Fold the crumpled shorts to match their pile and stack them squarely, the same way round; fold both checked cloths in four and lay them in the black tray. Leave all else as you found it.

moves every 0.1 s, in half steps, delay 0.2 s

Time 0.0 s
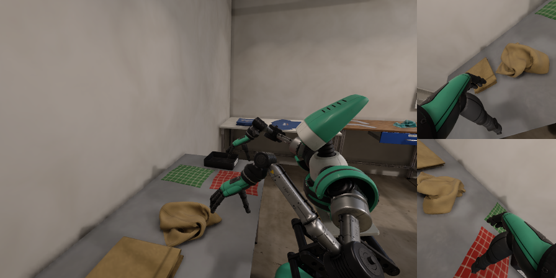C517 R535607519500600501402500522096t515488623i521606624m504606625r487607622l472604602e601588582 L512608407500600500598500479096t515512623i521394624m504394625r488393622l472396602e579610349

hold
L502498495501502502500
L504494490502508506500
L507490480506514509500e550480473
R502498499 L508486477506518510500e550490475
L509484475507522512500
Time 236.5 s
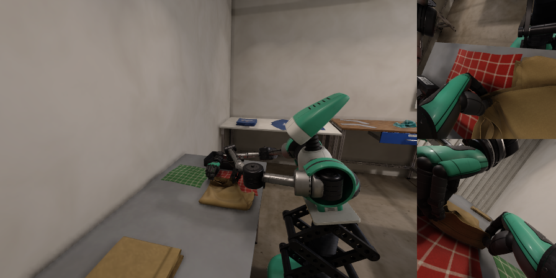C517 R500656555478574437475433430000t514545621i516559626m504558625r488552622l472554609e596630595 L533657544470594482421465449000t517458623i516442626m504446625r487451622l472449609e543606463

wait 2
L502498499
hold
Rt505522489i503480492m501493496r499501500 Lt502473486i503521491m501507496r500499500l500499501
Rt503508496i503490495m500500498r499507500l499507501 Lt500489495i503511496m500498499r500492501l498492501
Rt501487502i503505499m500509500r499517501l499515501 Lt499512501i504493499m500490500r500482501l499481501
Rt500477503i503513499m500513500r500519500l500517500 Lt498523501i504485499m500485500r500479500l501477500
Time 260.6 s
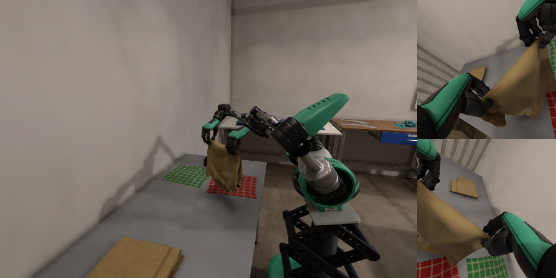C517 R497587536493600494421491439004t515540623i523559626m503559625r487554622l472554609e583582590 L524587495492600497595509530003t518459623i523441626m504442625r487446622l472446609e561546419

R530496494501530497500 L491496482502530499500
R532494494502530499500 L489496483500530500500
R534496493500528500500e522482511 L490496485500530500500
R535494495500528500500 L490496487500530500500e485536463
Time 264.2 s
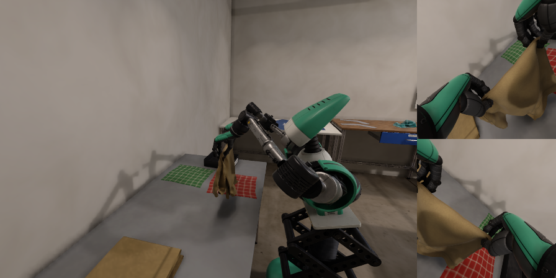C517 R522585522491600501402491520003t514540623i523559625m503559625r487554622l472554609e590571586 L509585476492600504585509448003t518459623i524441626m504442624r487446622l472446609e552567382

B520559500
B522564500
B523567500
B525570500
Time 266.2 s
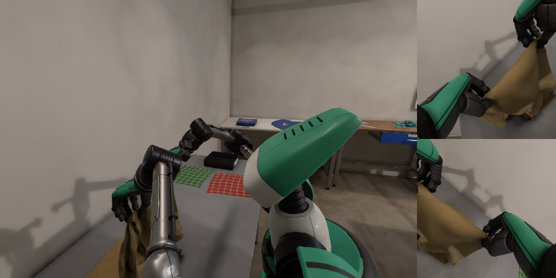C517 R457585417491600502402491520003t514540623i523559625m503559625r487554622l472554609e526571481 L443586370493600505585509448003t518459623i524441626m504442624r487446622l472446609e488567277

hold
hold
hold
hold
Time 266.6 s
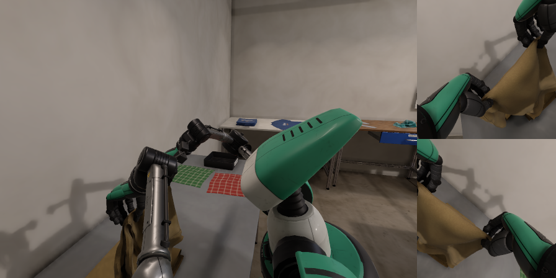C517 R455585415491600501402491520003t514540623i523559625m503559625r487554622l472554609e524571479 L442586368493600504585509448003t518459623i524441626m504442624r487446622l472446609e486567275

hold
hold
hold
hold
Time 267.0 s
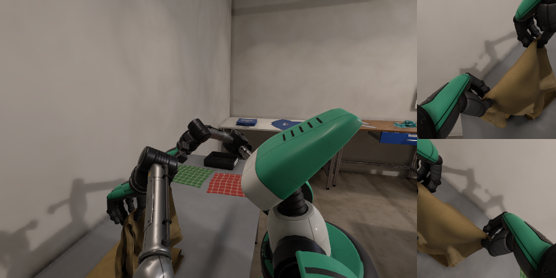C517 R455585415491600501402491520003t514540623i523559625m503559625r487554622l472554609e524571479 L442586368493600504585509448003t518459623i524441626m504442624r487446622l472446609e486567275

hold
hold
hold
hold
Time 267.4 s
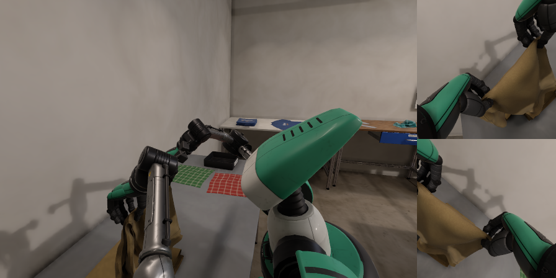C517 R456585415491600501402491520003t514540623i523559625m503559625r487554622l472554609e524571479 L442586369493600504585509448003t518459623i524441626m504442624r487446622l472446609e486567275

hold
hold
hold
hold
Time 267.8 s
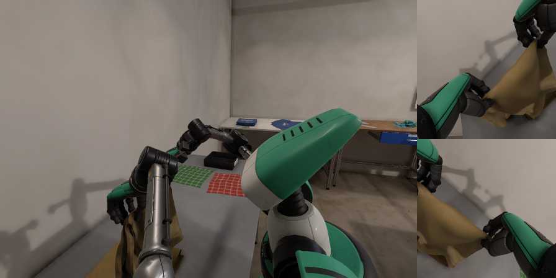C517 R456585415491600501402491520003t514540623i523559625m503559625r487554622l472554609e524571479 L442586369493600504585509448003t518459623i524441626m504442624r487446622l472446609e486567275

hold
hold
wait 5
R506504500499500498500 L506504500499500498500
R514510498499500496500 L514510498499500496500
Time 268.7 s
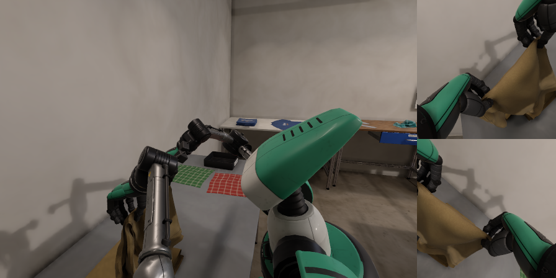C517 R456585415491600501402491520003t514540623i523559625m503559625r487554622l472554609e524571479 L442586368493600504585509448003t518459623i524441626m504442624r487446622l472446609e486567275

R523518499500500494500 L523518497498500494500
R527524498499500492500 L527524498496500495500
R529528497499500492500 L527530498495500493500
R527530498498500490500 L525532498494500491500
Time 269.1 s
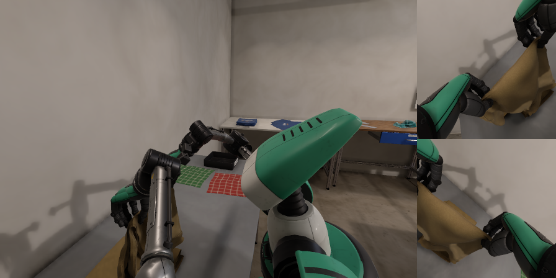C517 R459588415494600501402494520003t514540623i523558625m503559625r487554622l472554609e525571480 L445588368495600503585506448003t518459623i524441626m504442624r487446622l472446609e486567275

R523532499498502490500 L523534497494500490500
R519536499497502488500 L519536499494500490500
R514538498497500488500 L514538498496500489500
R511540500497500488500 L511540500494502491500
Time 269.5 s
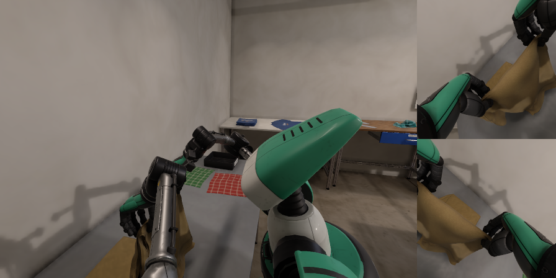C517 R464595415501600500402501521003t514540623i523558625m503559625r487554622l472554609e526574481 L450595368501600499585499448003t518459623i524441626m504442624r487446622l472446609e486568274

R504540500498500490500 L504540500494502491500e495504504
R498540501498500490500e497512503 L498540501494500491500
R492540501498500490500e495506498 L493538503494500491500
R488540503498500490500e492508497 L488538503494500491500
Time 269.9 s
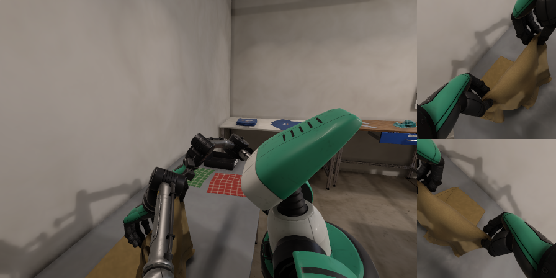C517 R466603414508600498402508520003t514540623i523558625m503559624r487554622l472554609e525577483 L452604368507600495584491447003t518460623i524441626m504442624r487446622l472446609e485570274

R484538502498500490500 L484540502494500491500
R482536503498500490500 L480536504496500491500
R477536503 L478534505
R474532504499500496500 L475530503499500496500
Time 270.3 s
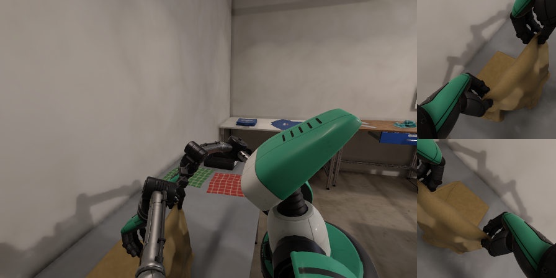C517 R463611415515599497403516520003t515540623i523558625m503559624r487554622l472554609e524579483 L450612368513599492584484448003t518460623i524441626m504442624r487446622l472446609e483572276

R472528505499500498500 L472528505
R468524506499500498500 L468526506497500499500
R466522507499500498500 L464522508497500499500
R464518506499500498500 L464518506499500498500
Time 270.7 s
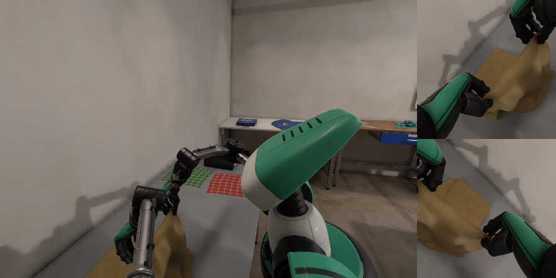C517 R458617416518598496404519520003t515540623i523558625m503559624r487554622l472554609e521582482 L444618369516598490583481448003t518460623i524441626m504442624r487446622l472446609e480574278

R470514506 L470512506499500498500e491502515
R478510505 L477508503e496496510
R490504502500500500500 L490502502
hold
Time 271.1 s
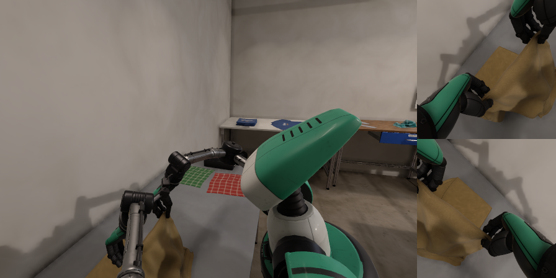C517 R451621417520598496404520520003t515540623i523558625m503559624r487554622l472554609e518584480 L438622370518598489583479448003t518460623i524441626m504442624r487446622l472446609e477576282

R500498500
R500498500
L500498500
hold
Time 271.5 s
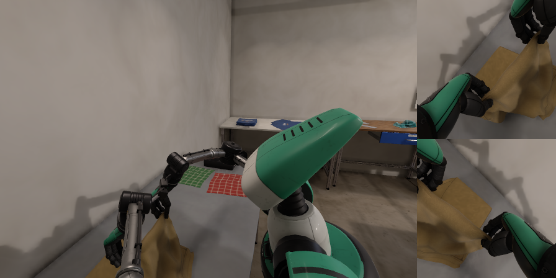C517 R450621417520598496404521520003t515540623i523558625m503559624r487554622l472554609e518584480 L437622370517598489583480448003t518460623i524441626m504442624r487446622l472446609e477575283

hold
L500498500
R503498501
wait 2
R500498500
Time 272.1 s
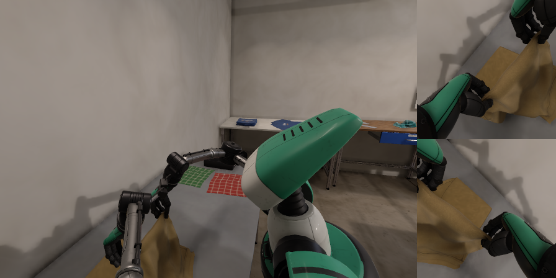C517 R450621417520598496404520520003t515540623i523558625m503559624r487554622l472554609e518584480 L436622370517598489583480448003t518460623i524441626m504442624r487446622l472446609e477575283

hold
R496500500 L496500501
R488502503 L489502504
R478506505 L479504506
R468508506 L468508506
R462510507499502498500 L462510507
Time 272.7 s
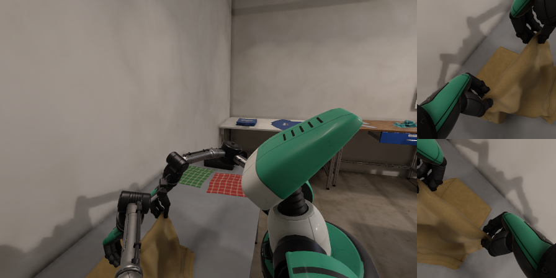C517 R449621417520598496404520520003t515540623i523558625m503559624r487554622l472554609e518584480 L436622371517598489583480448003t518460623i524441626m504442624r487446622l472446609e477575283

R460512508 L460512508
R460514508 L460512508
R460514508 L462512507500500500500
R462516507e483502485 L463514509
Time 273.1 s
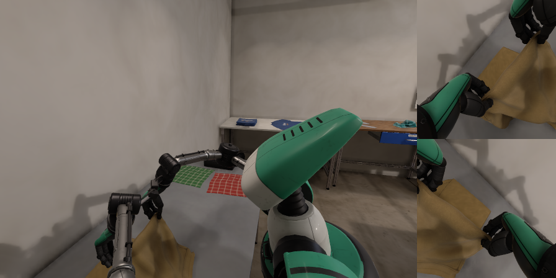C517 R442623419521598495404522520003t515540623i523558625m503559624r487554622l472554609e514585477 L429624372518598489583479448003t518460623i524441626m504442624r487446622l472446609e474577287

R462518507e486500486 L463516509
R462518507 L462518507
R464520506 L464520506
R465522505 L465522505
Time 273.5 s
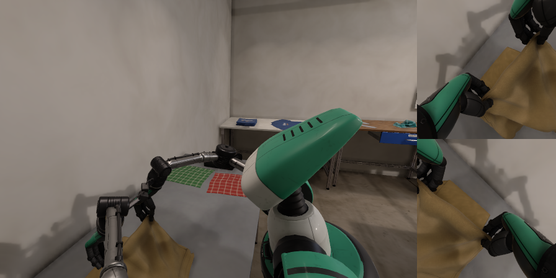C517 R434627420521598495404522520003t515540623i523558625m503559624r487554622l472554609e511586474 L421627374518598489583479448003t518460623i524441626m504442624r487446622l472446609e472579291

R465522505 L465522505e491508521
R467520505 L469520504e492508518
R475516503 L475516503e492506518
R486510502 L486510503
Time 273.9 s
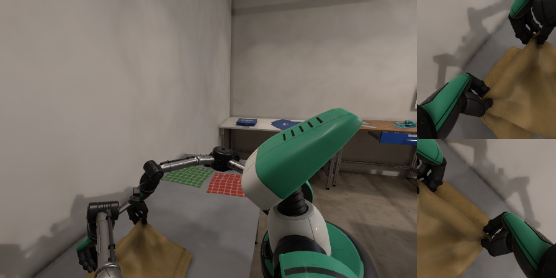C517 R427631421521598495405522520003t515540623i523558625m503559624r487554622l472554609e507588471 L413632375518598489583479448003t518460623i524441626m504442624r487446622l472446609e470581295

L494502500
R500500500
hold
hold
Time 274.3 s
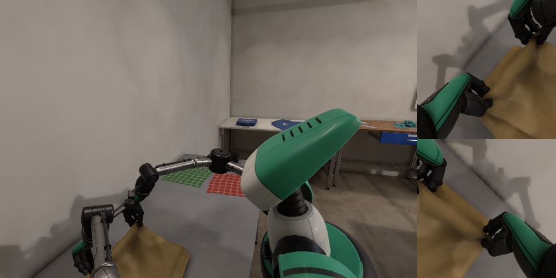C517 R423634422521598495404522520003t515540623i523558625m503559624r487554622l472554609e506589470 L410635376518598489583479448003t518460623i524441626m504442624r487446622l472446609e469582298

hold
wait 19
R496502501 L496502501
R490508502 L490508502
R482514503 L482514503
